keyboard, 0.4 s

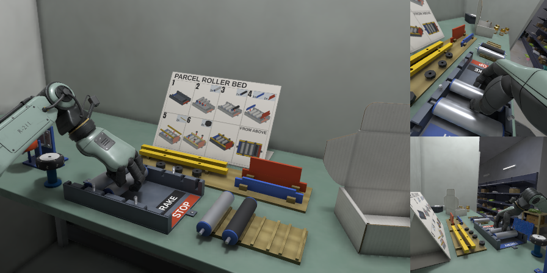R -181 420 758, 11 94 32, 91 3 -41, 32, tips 20 30 149, 31 81 150, 8 81 150, -13 51 67. Camera 1283, 2 35 93, 100 -6 0

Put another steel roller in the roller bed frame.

> r2 s1 z5 thumb 0 -3 0 index 0 4 0 middle -1 5 0
